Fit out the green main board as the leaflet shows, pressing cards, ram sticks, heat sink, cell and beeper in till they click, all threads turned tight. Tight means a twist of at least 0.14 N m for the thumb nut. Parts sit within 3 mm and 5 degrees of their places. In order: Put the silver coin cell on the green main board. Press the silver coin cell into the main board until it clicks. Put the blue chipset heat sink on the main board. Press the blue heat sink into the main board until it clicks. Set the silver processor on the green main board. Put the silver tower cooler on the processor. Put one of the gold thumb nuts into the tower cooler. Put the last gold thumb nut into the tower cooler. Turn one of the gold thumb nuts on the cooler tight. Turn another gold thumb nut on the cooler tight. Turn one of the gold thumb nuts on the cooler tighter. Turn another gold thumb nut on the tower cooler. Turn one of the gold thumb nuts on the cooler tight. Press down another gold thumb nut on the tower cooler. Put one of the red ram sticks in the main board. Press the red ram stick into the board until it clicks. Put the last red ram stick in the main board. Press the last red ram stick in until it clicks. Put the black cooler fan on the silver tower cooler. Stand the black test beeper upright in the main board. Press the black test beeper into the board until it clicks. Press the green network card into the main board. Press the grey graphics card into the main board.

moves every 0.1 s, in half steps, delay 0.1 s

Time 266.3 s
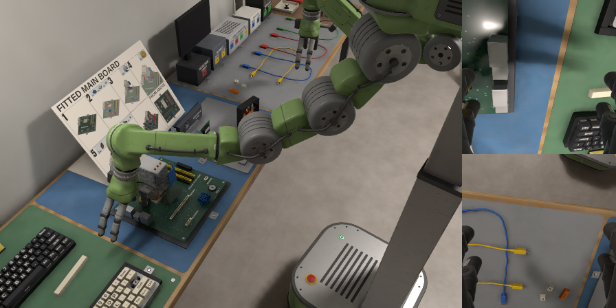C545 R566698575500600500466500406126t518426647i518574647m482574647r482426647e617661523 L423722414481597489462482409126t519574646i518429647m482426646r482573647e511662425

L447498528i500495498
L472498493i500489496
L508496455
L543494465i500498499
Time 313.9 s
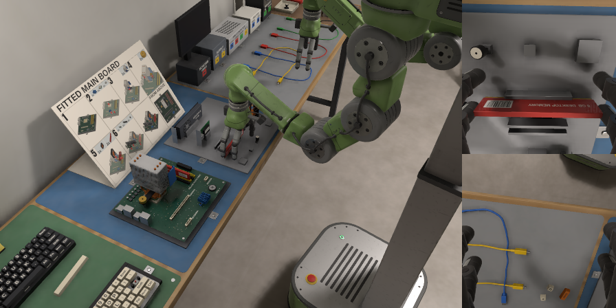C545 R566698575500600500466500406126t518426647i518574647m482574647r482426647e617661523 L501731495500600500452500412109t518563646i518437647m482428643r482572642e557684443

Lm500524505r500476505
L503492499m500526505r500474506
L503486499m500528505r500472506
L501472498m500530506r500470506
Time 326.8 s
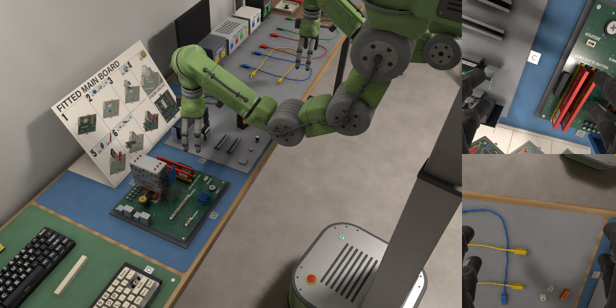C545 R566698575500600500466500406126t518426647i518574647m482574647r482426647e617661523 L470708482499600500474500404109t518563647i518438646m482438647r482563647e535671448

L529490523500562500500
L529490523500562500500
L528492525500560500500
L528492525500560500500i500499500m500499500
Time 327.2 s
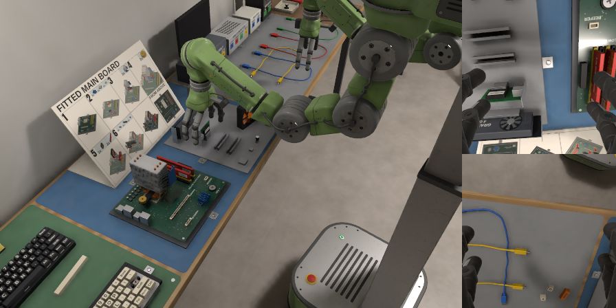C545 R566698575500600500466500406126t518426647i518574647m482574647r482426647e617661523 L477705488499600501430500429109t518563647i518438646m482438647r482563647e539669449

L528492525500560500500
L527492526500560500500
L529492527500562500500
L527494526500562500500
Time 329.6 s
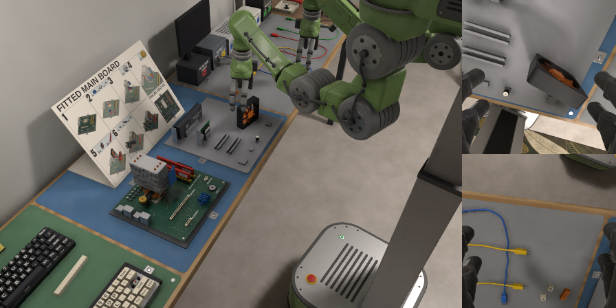C545 R566698575500600500466500406126t518426647i518574647m482574647r482426647e617661523 L506705524499600500532500595111t518564647i518437646m482437647r482563647e549657462

L510510529502554501500
L508512526502544501500
L508510521502532501500
L506506512500518500500
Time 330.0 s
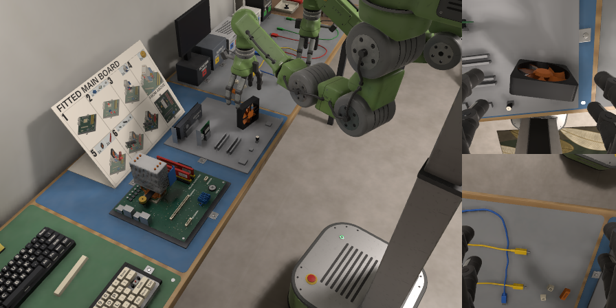C545 R566699575500600500466500406126t518426647i518574647m482574647r482426647e617661523 L508707531500600500564500577112t518564647i518436646m482436647r482563647e549656466

L503502504
hold
L501498498502500501500
hold
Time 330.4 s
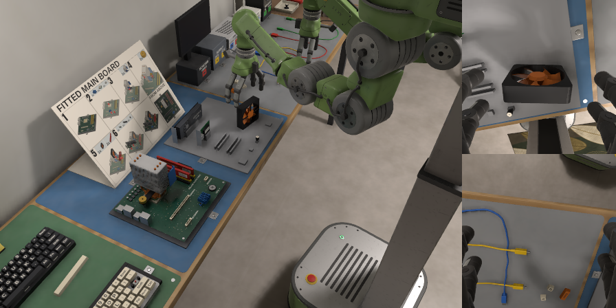C545 R566699575500600500466500406126t518426647i518574647m482574647r482426647e617661523 L508708532500600500568500573112t518564647i518436646m482436647r482563647e549655467

hold
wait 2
L500500496
hold
L499498497
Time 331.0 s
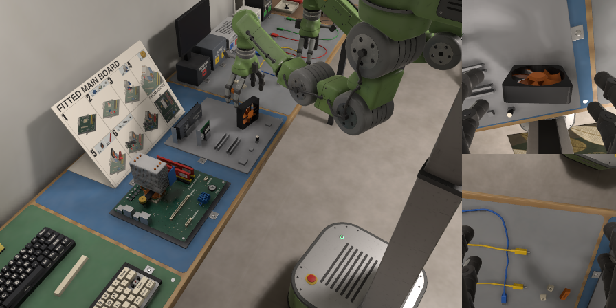C545 R566698575500600500466500406126t518426647i518574647m482574647r482426647e617661523 L508708532499600501568500573112t518564647i518436646m482436647r482563647e549656466

hold
hold
L501512498
L501526498
L499538497498498499500
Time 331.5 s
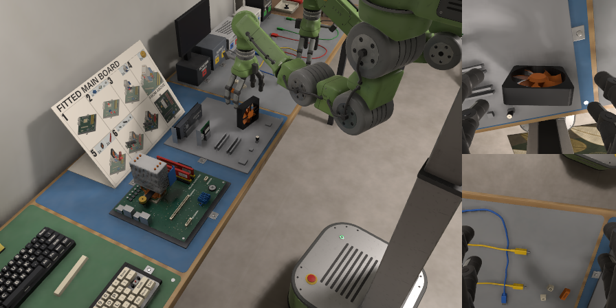C545 R566699575500600500466500406126t518426647i518574647m482574647r482426647e617661523 L508711532499600500568500573112t518564647i518436646m482436647r482563647e549657466

L498542499
L500536500
L501526498
hold
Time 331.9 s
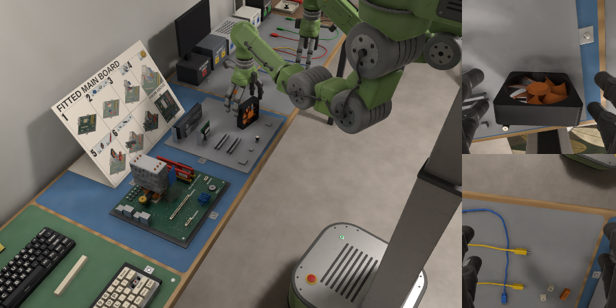C545 R566699575500600500466500406126t518426647i518574647m482574647r482426647e617661523 L507719532500600499568500574112t518564647i518436646m482436647r482563647e549660467

L502502496
hold
Lt500497500i500503500m500502500r500498500
Lt500491500i500509500m500508500r500493500
Lt500488500i500512500m500511500r500489500
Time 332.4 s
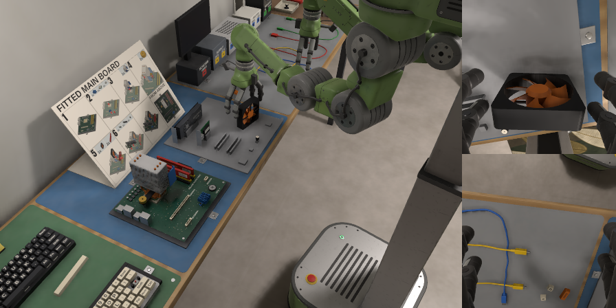C545 R566698575500600500466500406126t518426647i518574647m482574647r482426647e617661523 L508719532500600500568500574109t518562647i518438646m482437647r482562647e549660467

Li500512500m500511500r500489500
Lt500494500i500512500m500511500r500489500
L501498498t500496500i500511500m500512500r500489500
Lt500496500i500505500m500499500r500501500
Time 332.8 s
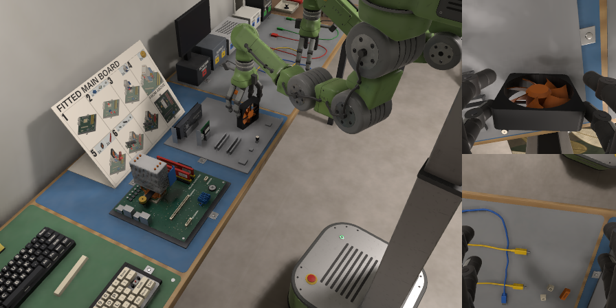C545 R566699575500600500466500406126t518426647i518574647m482574647r482426647e617661523 L507719532500600500568500574083t518551647i518452646m482448647r482552647e549660467

Lt500494500i500504500r500502500
Lt500496500i500501500m500501500r500499500
Lt500494500i500517499m500519500r500481500
Lt500478497i500539490m500543493r500457493
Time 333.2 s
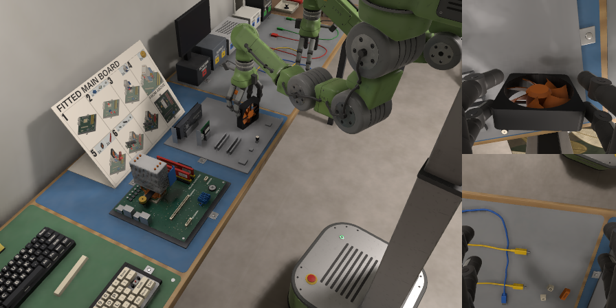C545 R566699575500600500466500406126t518426647i518574647m482574647r482426647e617661523 L507719532500600500568500574072t518545647i518457646m482447647r482553647e549660467

Lt500462490i500556475m500563479r500437479
Lt500466489i500545476m500565477r500435477
Lt500517502i500467508m500510500r500490500
Lm500511500r500488500
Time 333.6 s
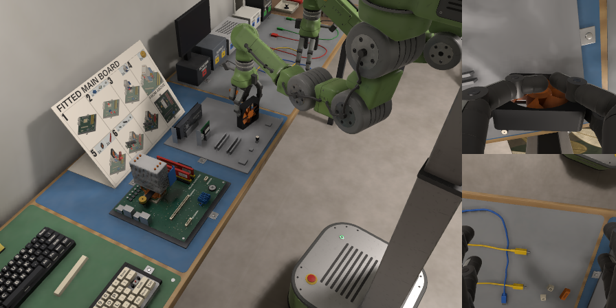C545 R566699575500600500466500406126t518426647i518574647m482574647r482426647e617661523 L507719532500600500568500574000t518517641i518502632m482449647r482551647e549660467

Lt500525505m500513499r500486499
Lm500516499r500484499
Lm500518499r500482499
Li500498500m500520499r500481499
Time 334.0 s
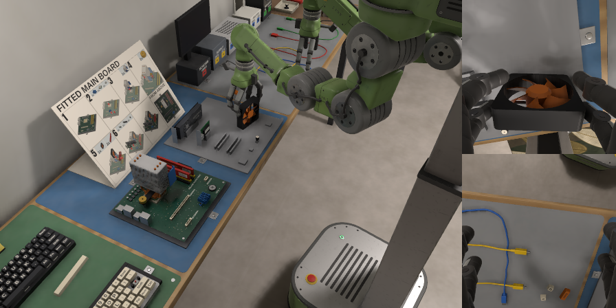C545 R566699575500600500466500406126t518426647i518574647m482574647r482426647e617661523 L507719532500600500568500574067t518542646i518459647m482448646r482551646e549660467

L501492498m500522499r500479499
L501484498m500523499r500477498
L501470498m500525498r500475498
L502458496m500527498r500474498
